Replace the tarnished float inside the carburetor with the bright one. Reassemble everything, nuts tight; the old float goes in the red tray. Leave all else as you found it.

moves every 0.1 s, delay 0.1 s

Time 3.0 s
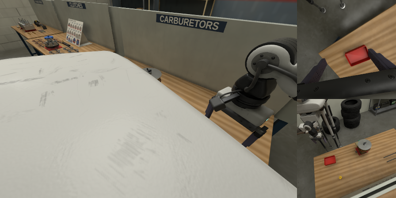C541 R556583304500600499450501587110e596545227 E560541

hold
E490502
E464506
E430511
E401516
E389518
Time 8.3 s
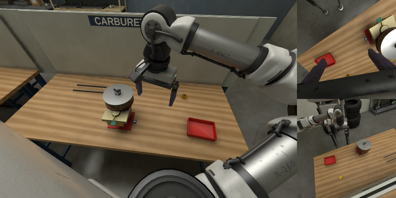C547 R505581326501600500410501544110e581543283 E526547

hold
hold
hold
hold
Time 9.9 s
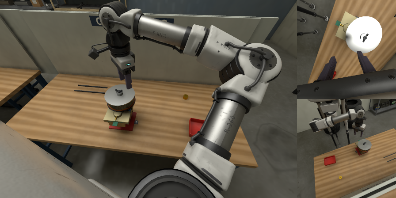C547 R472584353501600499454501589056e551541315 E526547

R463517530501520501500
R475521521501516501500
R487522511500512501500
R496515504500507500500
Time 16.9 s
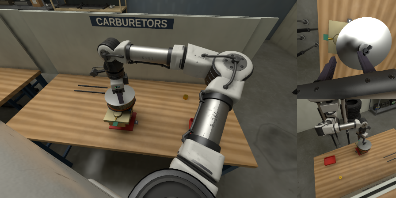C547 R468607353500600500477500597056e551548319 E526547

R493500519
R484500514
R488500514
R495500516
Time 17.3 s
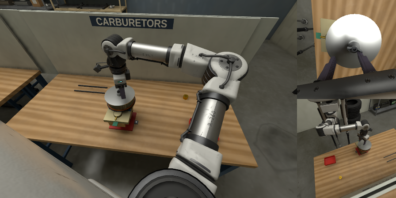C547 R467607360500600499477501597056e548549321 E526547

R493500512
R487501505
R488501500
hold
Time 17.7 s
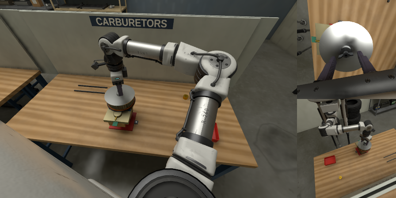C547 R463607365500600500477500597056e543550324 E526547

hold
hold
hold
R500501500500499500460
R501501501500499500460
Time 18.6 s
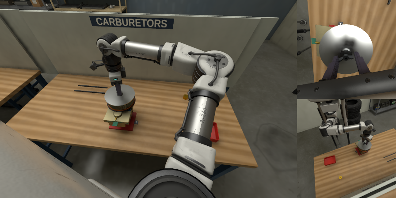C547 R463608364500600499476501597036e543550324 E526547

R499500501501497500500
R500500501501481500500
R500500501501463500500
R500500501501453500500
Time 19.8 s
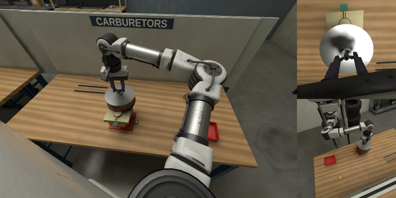C547 R463607365500600499401500487035e543559327 E526547

R500497501501488500500
R501497501
hold
hold
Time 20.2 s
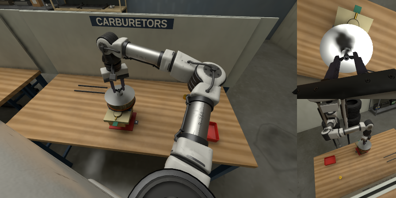C547 R463607365500600500408500461035e543560327 E526547

hold
R502488500500502500500
R507478499500503500500
R524481497500506500500
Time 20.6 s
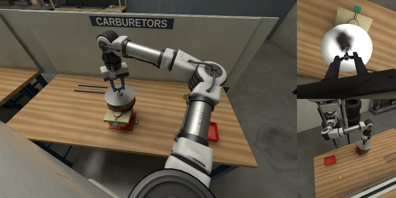C547 R464602365500600500407500462035e544558326 E526547

R541494495500509500500
R553505495500510500500
R555511494499510500500
R554517494499510499500
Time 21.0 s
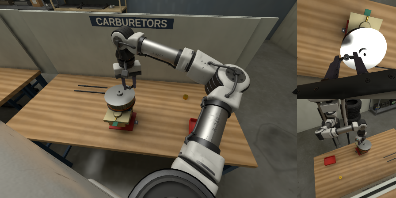C547 R480602363499600501404500473035e554558320 E526547

R551523494500510499500
R544533496500510499500
R536541497500510500500
R525549498500510500500
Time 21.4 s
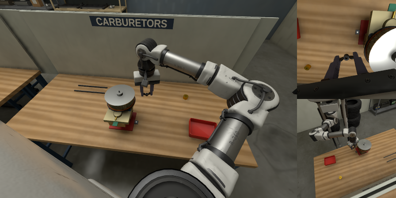C547 R499613360500600500401500487035e570563309 E526547

R516553499500510500500
R507556499500510500500
R502557500500510500500
R500557500500510500500
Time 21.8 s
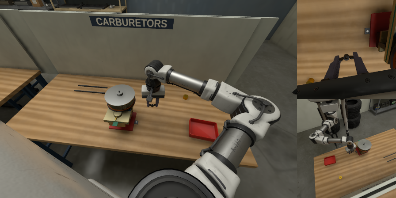C547 R505637359500600500400500503035e575577304 E526547

R500554501500509500500
R500545500500507500500
R500534500500504500500
R500521500
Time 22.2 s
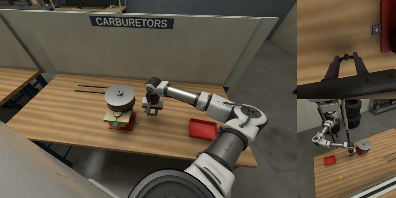C547 R505655359500600500401500512035e575584304 E526547

R500513501
R500507500
R500504500500500500511
hold
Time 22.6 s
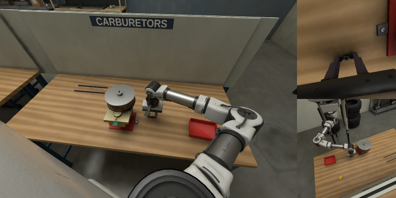C547 R505660360500600500401500513035e574587305 E526547

hold
hold
hold
hold
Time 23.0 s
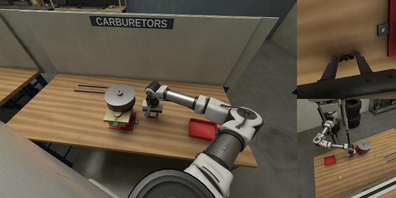C547 R505660360500600500401500513046e574587305 E526547

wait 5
R499500500
hold
hold
hold
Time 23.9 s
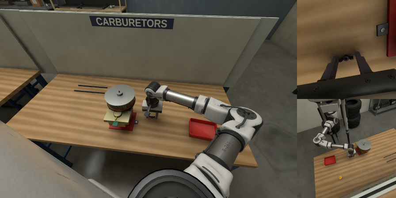C547 R504660360500600500401500513046e574587305 E526547

R500487500e501498499
R500473500
R500457500
R500449499
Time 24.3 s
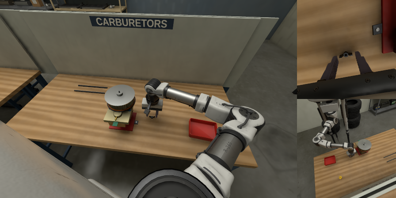C547 R504651360500600500401500513046e575584304 E526547

R500443499
R500442499
R497441500
R492441501
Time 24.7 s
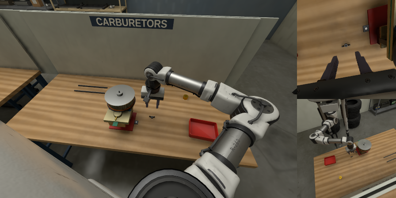C547 R504630359500600500401500513046e575574304 E526547

R482444502
R472449503
R461457504
R454465505
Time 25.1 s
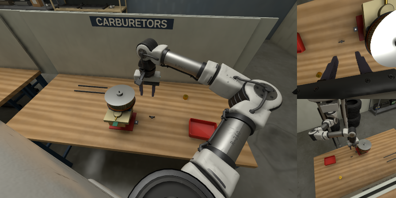C547 R496608361500600500401500513046e570562308 E526547

R448473505
R445479505
R444484506
R447490506
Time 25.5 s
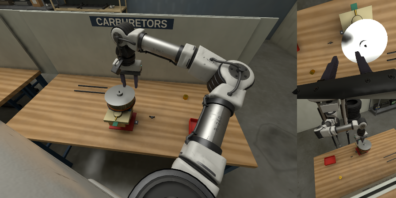C547 R475597363500600500401501513046e555554319 E526547

R464506504
R482519502
R496518501
hold
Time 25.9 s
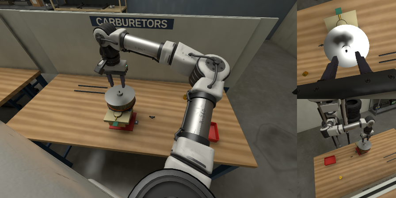C547 R462601365501600500401501513046e542554326 E526547

hold
hold
R500509500
R500518500
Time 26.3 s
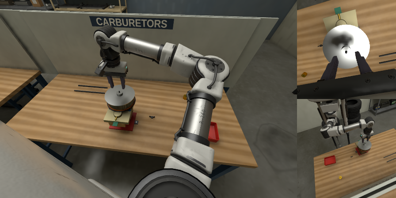C547 R462601365500600500401500513046e542555326 E526547

R500523500
R500521500
R500516500
R500511500
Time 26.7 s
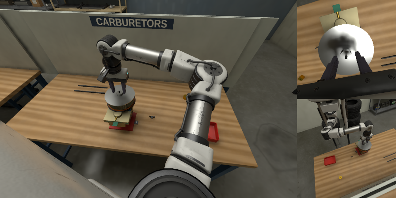C547 R462611364500600500401500513046e543559327 E526547

R500507500
R500504500
hold
hold
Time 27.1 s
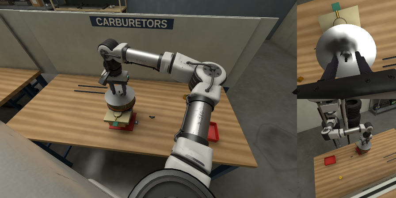C547 R462613364500600500401500513046e543560327 E526547

R500500500500500501460
R500500500500500501460
R500500500500500500460
hold
R500500500500500500464
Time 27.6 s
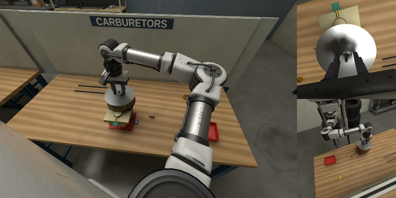C547 R462613364500600500401500513032e544560327 E526547

hold
hold
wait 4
R500490500
R500480500
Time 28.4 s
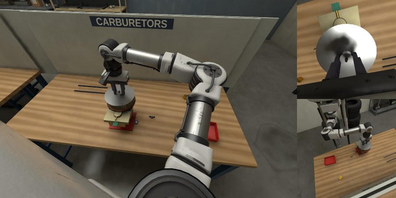C547 R462613364500600500401500513031e544560327 E526547

R500472500
R503470501
R513469509
R526473519
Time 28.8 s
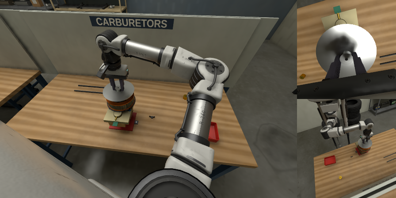C547 R463603365500600500401500513031e543556326 E526547

R537486528
R543501532
R546510535
R546513535
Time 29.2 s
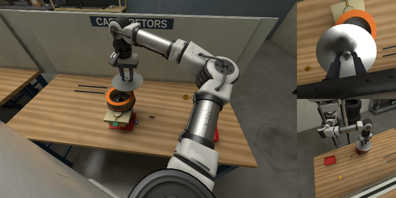C547 R478598376499600500401499513031e550555322 E526547

R543518533
R541525531
R535535527
R529543522
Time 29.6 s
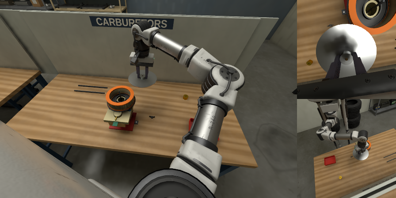C547 R496606389499600499401500513031e554562321 E526547

R520551515
R512555510
R505557505501500500500
R502557502
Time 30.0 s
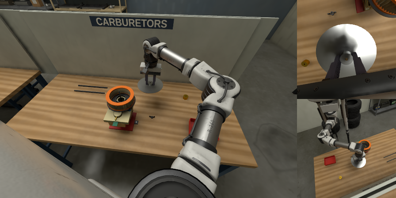C547 R503627395499600499401500513031e556573322 E526547

R500557500
R500555500
R500547500e498527500
R500535500
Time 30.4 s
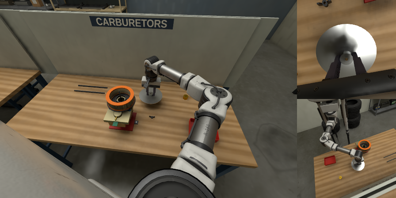C547 R504648395499600500401499513031e556581322 E526547

R499522500
R499512500
R500507500
R500504500500500500515
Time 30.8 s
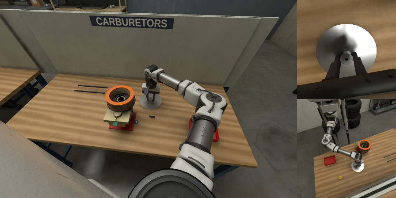C547 R503659395499600500401499513031e555587322 E526547

hold
R500501500500500500500
hold
hold
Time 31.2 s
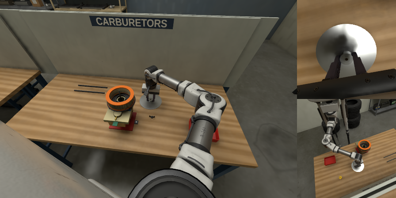C547 R504660395500600500401500513037e555588322 E526547

hold
hold
hold
R500489500
R500476500
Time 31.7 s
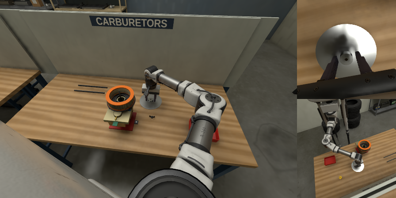C547 R504660395500600500401500513046e555588322 E526547

R500461500
R499454498500500500519
R496448497
R494447495
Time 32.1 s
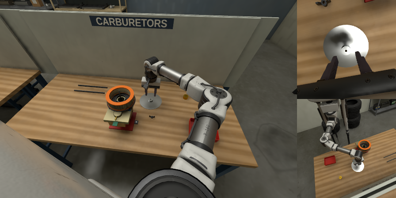C547 R503641394500600500401500513046e556578322 E526547

R489447492
R485449488
R479453484
R475457481
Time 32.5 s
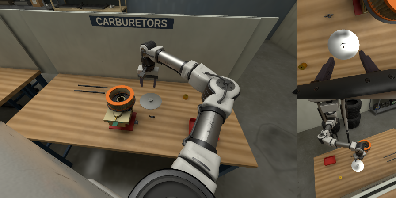C547 R498622391500600501401500513065e556570321 E526547

R470461477
R466465475
R464469473
R462472472
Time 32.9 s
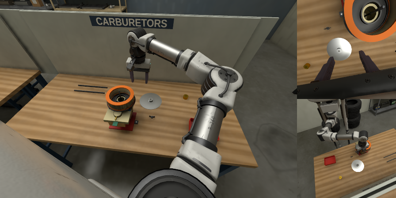C547 R486607382500600501401500513065e553561322 E526547

R461474470
R462476470
R463487472
R466501475e484500508
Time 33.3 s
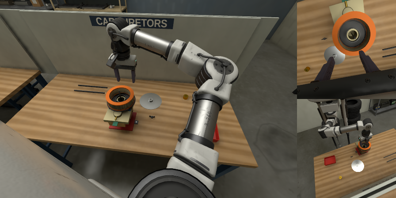C547 R470596370500600501401500513065e547554324 E526547

R478515484
R490521493
R499516499
R500507500
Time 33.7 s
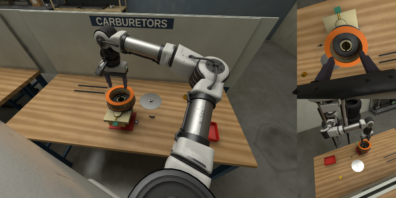C547 R462602365500600501401500513065e543556326 E526547

hold
hold
R500510500
R500522500499500500500
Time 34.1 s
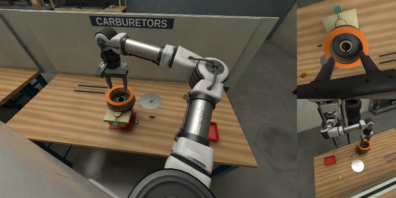C547 R462603365500600501401500513065e543556326 E526547

R500531500
R500533500
R500532500
R500528500
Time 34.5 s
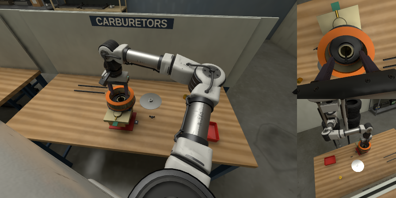C547 R462615364500600500401500513065e543561327 E526547

R500521500
R500514500
R501508500
R500505500
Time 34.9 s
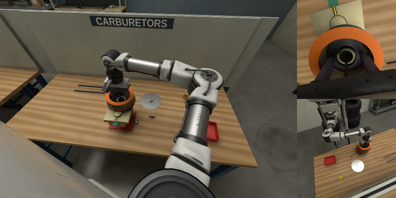C547 R462623364500600500401500513065e544566328 E526547

hold
hold
R500499500500500500460
R500500500500500500460
R500500500500500500460
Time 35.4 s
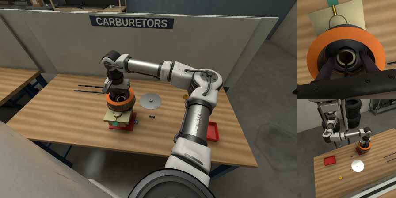C547 R462624364500600500401500513065e544566328 E526547

R500500500500500500460
R500500500500500500490
R500500500500500500490
R500500500500500500490
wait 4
R500487500
R500474500
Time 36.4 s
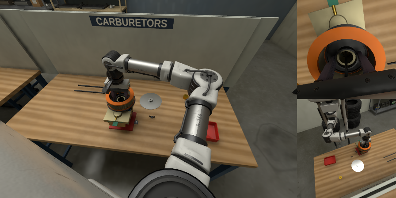C547 R462624364500600500401500513055e544566328 E526547

R500463500
R500461499
R500460500
R498460500
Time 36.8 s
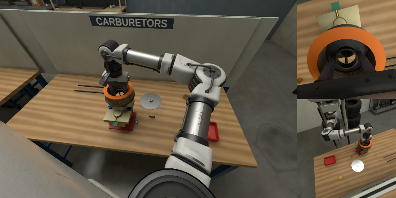C547 R462612364500600500401500513055e544560327 E526547

R489459499
R477462498
R462480497
R452502497
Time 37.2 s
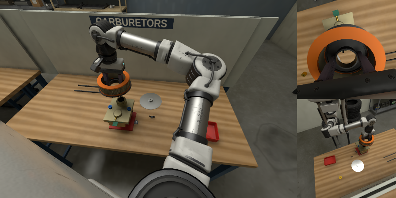C547 R458596364500600500401500513055e538552327 E526547

R448517497
R449521497
R449522497
R449523497
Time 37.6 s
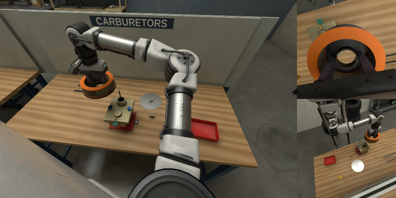C547 R438600363501600500401501513055e521553332 E526547

R450526497
R453529497
R456533498
R459537498
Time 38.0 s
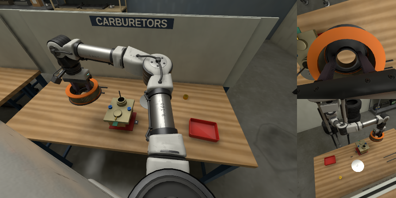C547 R416612362501600500401501513055e499560335 E526547

R464542499500500501500
R470545499
R476549499
R482552499
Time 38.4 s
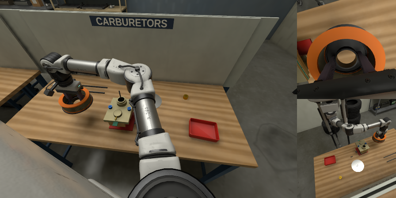C547 R403627362500600500401500513055e489567335 E526547

R488554500
R492552500
R496543500
R498531500
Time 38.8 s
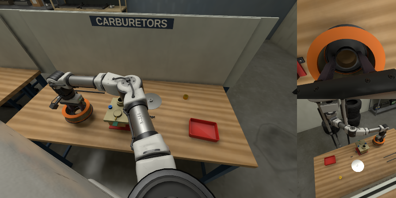C547 R397651361500600500401500513055e481581334 E526547

R500519501
R500512500
R500506500
R500504500500500500510
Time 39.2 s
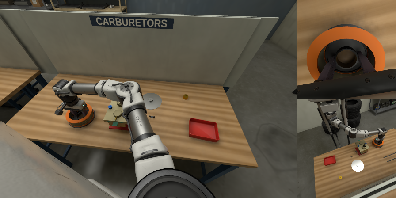C547 R397658362500600500401500513055e481584333 E526547

hold
hold
hold
hold
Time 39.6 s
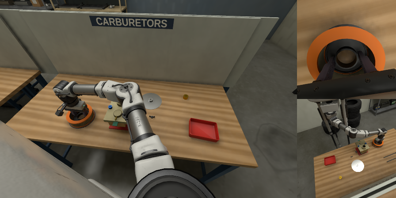C547 R397659362500600500401500513065e480584333 E526547

hold
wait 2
R501488500
R501476500
R500466500
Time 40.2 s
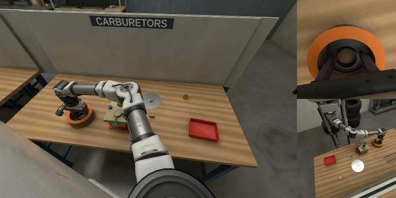C547 R397656362500600500401500513065e481582334 E526547

R500466499500504500500
R503467499500519500500
R508470499499537500500
R517474499499549500500
